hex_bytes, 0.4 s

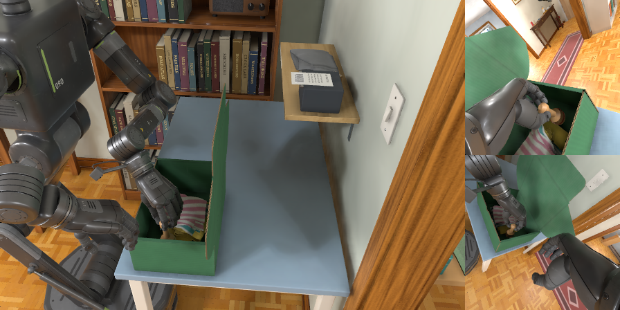R -233 588 463, 0 100 0, 86 0 52, 44, tips 15 17 124, 21 76 125, 4 76 125, -13 77 121, -28 79 110. L -170 735 642, 13 98 -12, -71 18 68, 17, tips 16 -31 124, 21 -62 125, 4 -65 125, -12 -59 122, -27 -61 109. Base. Camera 1623, 1 62 78, 100 -1 0

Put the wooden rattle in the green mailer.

8008008008008008008B780080080080080080080080080080080080080080080080E82F8F6800800800F9A800800800800800800800800800800800800800800800800800800
